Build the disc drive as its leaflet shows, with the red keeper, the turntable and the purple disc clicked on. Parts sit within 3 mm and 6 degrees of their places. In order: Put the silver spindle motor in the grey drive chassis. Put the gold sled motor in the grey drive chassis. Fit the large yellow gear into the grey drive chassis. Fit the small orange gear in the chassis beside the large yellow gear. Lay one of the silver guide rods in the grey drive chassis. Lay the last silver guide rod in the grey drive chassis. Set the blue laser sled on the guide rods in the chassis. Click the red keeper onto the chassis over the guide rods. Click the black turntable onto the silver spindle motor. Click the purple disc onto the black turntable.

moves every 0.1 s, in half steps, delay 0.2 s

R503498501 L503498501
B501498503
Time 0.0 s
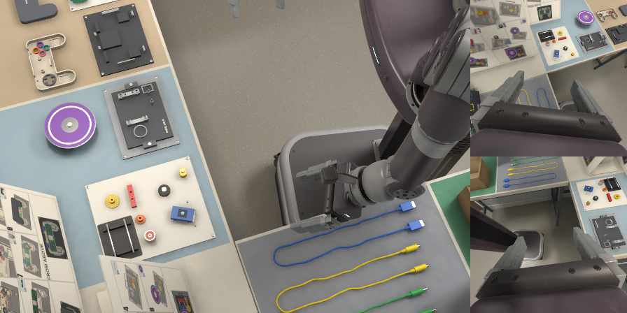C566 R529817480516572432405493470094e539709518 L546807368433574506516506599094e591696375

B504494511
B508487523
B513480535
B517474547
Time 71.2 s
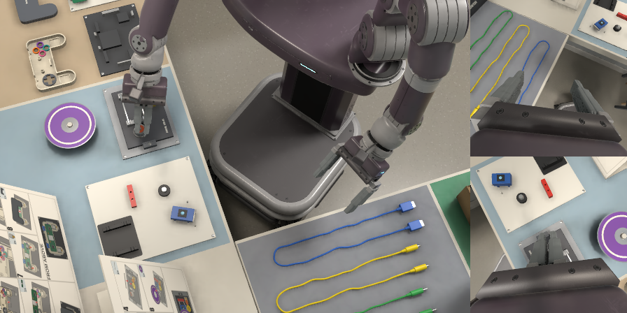C566 R467862426485585450401487508009e502758489 L570853390449575457442506581094e599742428

R534498448502534516500
R532498451500534517500
R529496452498534516500
R528496455495534515500
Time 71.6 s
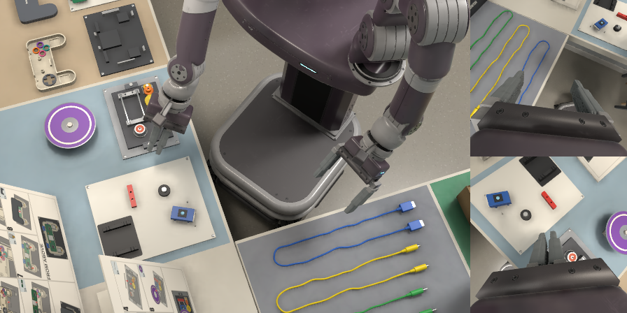C566 R474862415463584460408475531009e510761480 L570853390449575457442506581094e599742428

R526498458495534515500
R527496459494534513500
R526496462492534512500
R525496465491534510500
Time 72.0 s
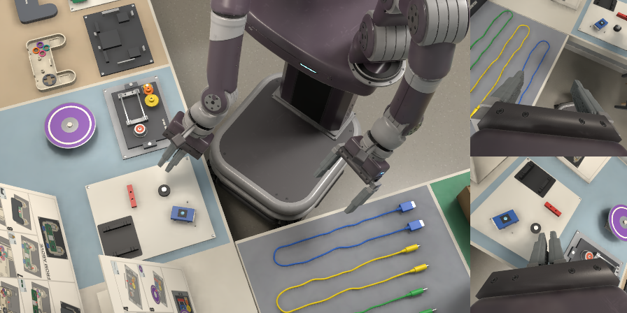C566 R480862405445578470422466553009e517767470 L570853390449575457442506581094e599742428

R522498468489536511500
R520496469488536509500
R521496471488534509500
R521496472488534507500
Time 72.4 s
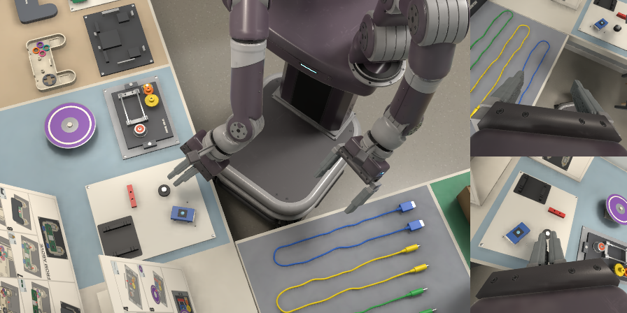C566 R486862398433572481441465573009e523775460 L570853390449575457442506581094e599742428

R520498473485534506500
R518498474484534504500
R518498476484534502500
R519496478482532503500
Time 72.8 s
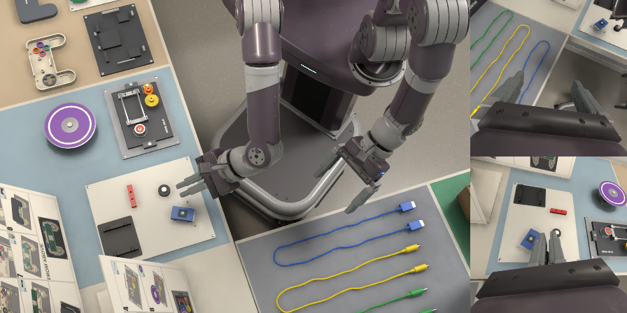C566 R490861392426567492463470588009e528785453 L571853390449575457442506581094e599742428

R517496478481532501500
R515498479480532499500
R516498481480532497500
R516498481480530497500
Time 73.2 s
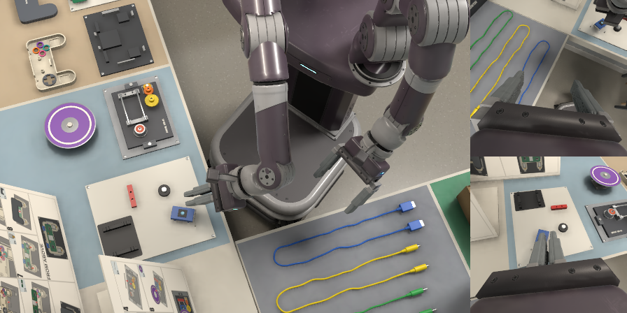C566 R494861387425566502486481597009e530794447 L571853390449575457442506581094e599742428

R516502481480530497500
R515508483480528497500
R511516489484520498500
R505520496
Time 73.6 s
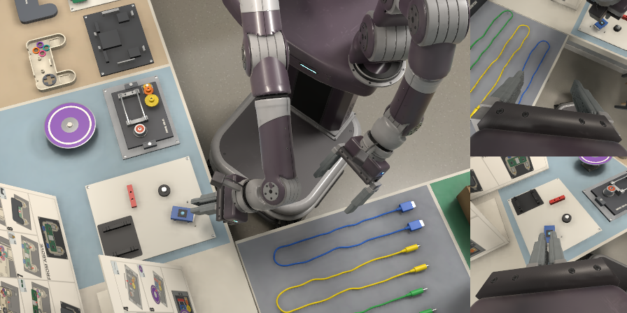C566 R498862382428569509508495600009e531804442 L570853390449575457442506581094e599742428

R500516500
hold
hold
hold
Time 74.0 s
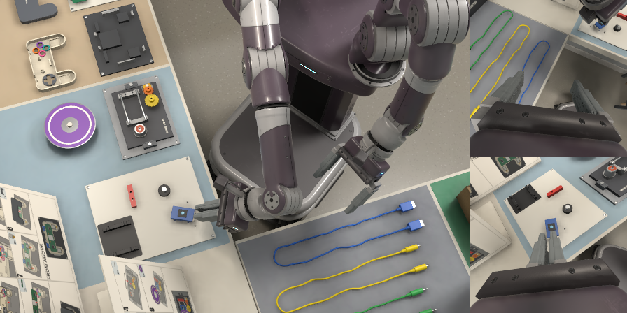C566 R499865381429570510514500599009e531809441 L570853390449575457442506581094e599742428

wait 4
R498496505
hold
hold
hold
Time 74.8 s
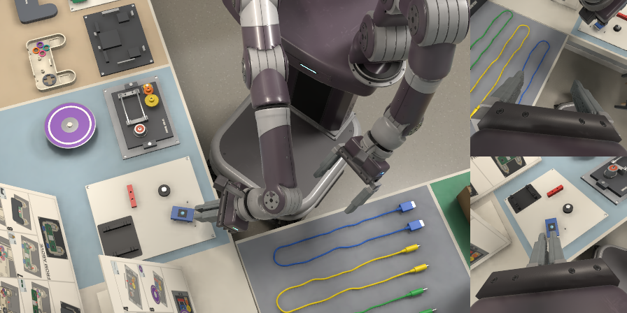C566 R499865381429569510514500599009e531808442 L570853390449575457442506581094e599742428

R500484504499500492500e494470500 Le501500502
R498474507498500484500e487444505 Le501500504
R497476508496500474500
R495490510496500467500
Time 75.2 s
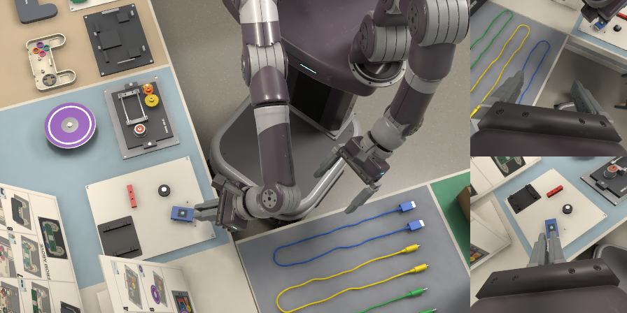C566 R499863381433573509514500599009e530802442 L570853390449575458442506581094e599742429

R497498510494500464500
R497502510494500462500
R499508509494500464500
R498514507495500470500
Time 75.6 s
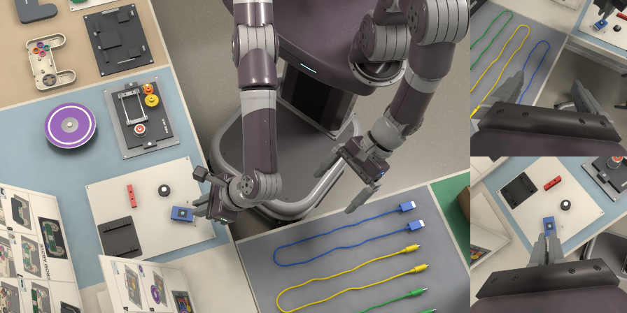C566 R498862383453588507514500599009e523791445 L570853390449575457442506581094e599742429

R498518505497500482500
R500518504499500492500
R501512504
hold
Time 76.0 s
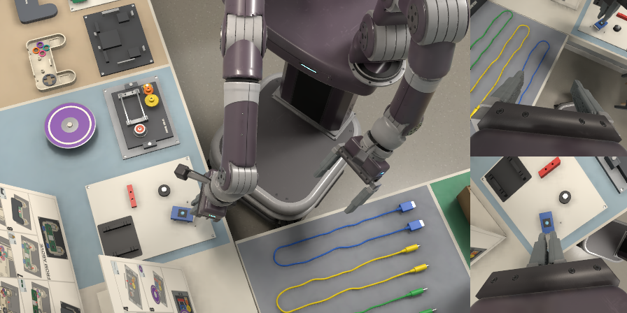C566 R498866383466594505514500599009e519789446 L570853390449575457442506581094e599742429

R499498503
hold
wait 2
R484504504500500500527
R468508506
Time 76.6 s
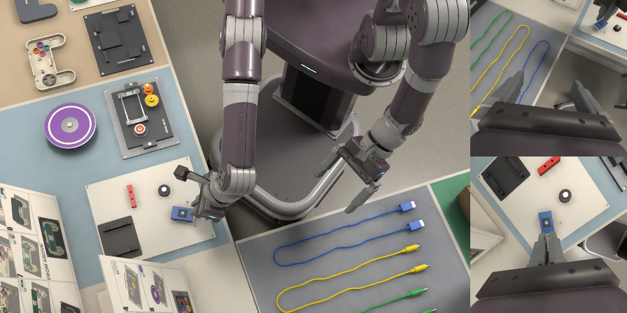C566 R498866383466594505514500599009e519790446 L570853390449575457442506581094e599742429

R454514509
R450518509
R462526506
R480528503
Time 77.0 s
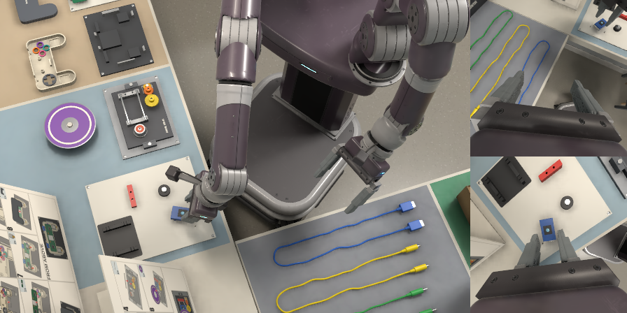C566 R491869384466594505514500599036e515791446 L570853390449575457442506581094e599742429

R493526503
R497518503
hold
hold
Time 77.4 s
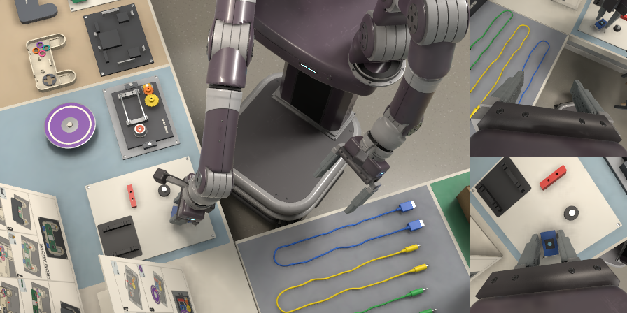C566 R487875384466594505514500599036e513795445 L571853390449575457442506581094e599742429

R501498502
hold
R501498502500500500464
hold
hold
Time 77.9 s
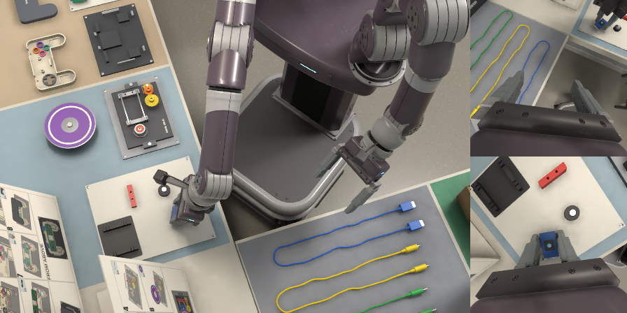C566 R487875384466594505514500599036e513795445 L570853390449575457442506581094e599742429

hold
R499494503
R499478503
R498458505
R493440520503494501500
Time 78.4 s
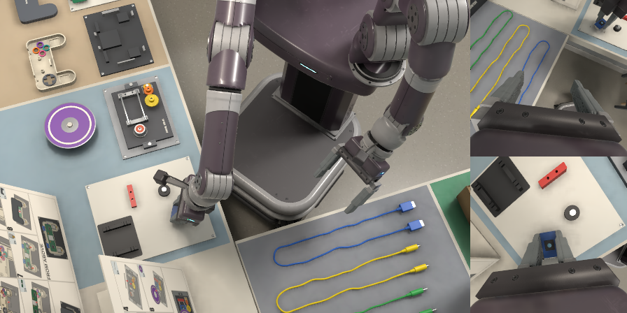C566 R487875384466594505514500599029e513794446 L570853390449575457442506581094e599742429

R482434537505490502500
R471452563508482503500
R461478582510476505500
R454494593510474505500
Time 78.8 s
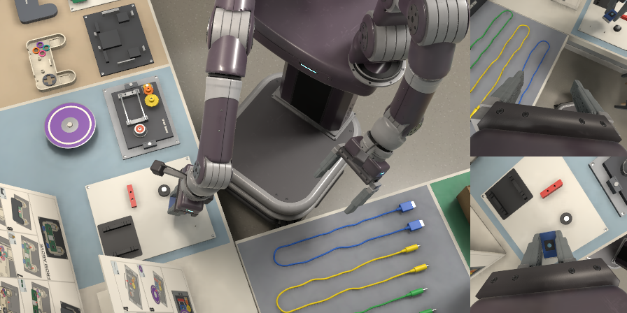C566 R484863389465594505509498600029e512781451 L571853390449575457442506581094e599742429

R455498595510476503500
R455498595507476502500
R455500595504476500500e483462567
R455500595504478499500e490484540 Le500498494
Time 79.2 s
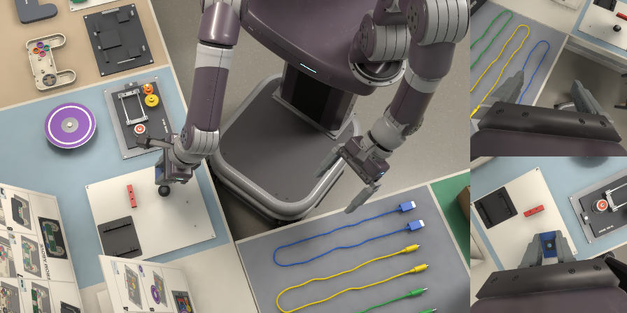C566 R475862407462592503491493599029e509769464 L570853390449575458442506581094e599742429

R453500595501482497500
R453498595496484495500
R454500597494486496500
R457498594494490496500
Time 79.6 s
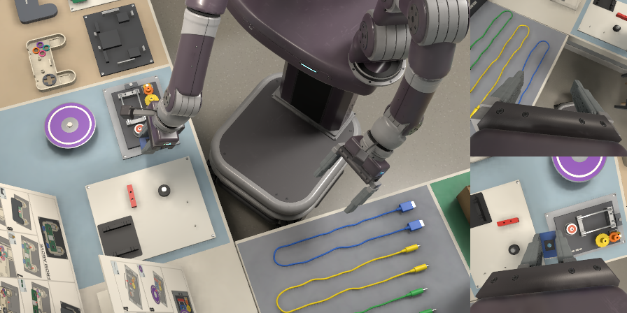C566 R465862426463593498476492597029e505762478 L570853390449575458442506581094e600742428

R459500589492494497500
R468512568494496496500
R479524547497496497500
R490528523
